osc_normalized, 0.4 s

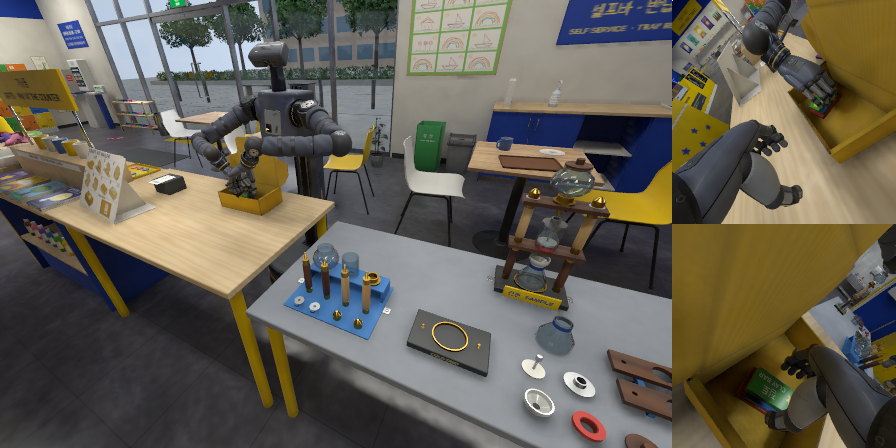R 366 7 844, 0 0 -100, -54 84 0, 64, tips 15 7 125, 21 86 126, 4 86 126, -12 87 122, -28 89 109. L 463 200 934, 0 0 -100, -21 98 0, 60, tips 15 -9 124, 21 -84 126, 4 -85 125, -13 -85 121, -28 -87 109. Base. Camera 1046 1179 1394, -65 -56 -51, -63 77 -4

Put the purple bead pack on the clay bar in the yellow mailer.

[0.118, -0.217, 0.332, -0.003, -0.004, -0.121, -0.33, 0.000, 0.000, 0.000, 0.000, 0.000, 0.000, 0.000, 0.000, 0.000, 0.000, 0.000, 0.000, 0.000, 0.000, 0.000, 0.000, 0.000, 0.000, 0.000, 0.000, 0.000, -0.25, 0.000, 0.000, 0.000, 0.000, 0.000, 0.000, 0.000, 0.000, 0.000, 0.000, 0.000, 0.000, 0.000, 0.000, 0.000, 0.000, 0.000, 0.000]
